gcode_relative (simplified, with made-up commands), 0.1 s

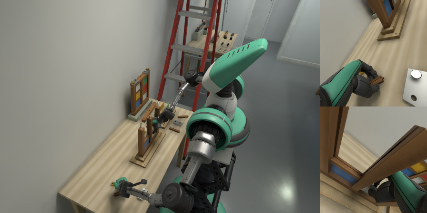R 403 -33 121, 0 0 -100, 100 1 0, 5, tips 16 36 124, 25 56 126, 6 56 125, -10 43 56, -22 42 51. L 370 374 15, 1 0 -100, -77 64 -1, 13, tips 15 -32 124, 25 -58 126, 6 -60 125, -10 -43 56, -22 -42 51. Base. Camera -33 886 1158, 30 -72 -62, -90 -43 5

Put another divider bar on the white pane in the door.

T1 G91 G1 X0.0 Y0.0 Z0.0 A0.0 B0.0 C0.0 S15.5
T1 M100 (thumb) 0.0 -2.2 0.0
T1 M100 (index) -0.1 3.0 0.0
T1 M100 (middle) 0.0 2.5 -0.1
T1 M100 (ring) 0.2 -0.9 2.7
T2 G91 G1 X0.0 Y0.0 Z0.0 A0.0 B0.0 C0.0 S0.3
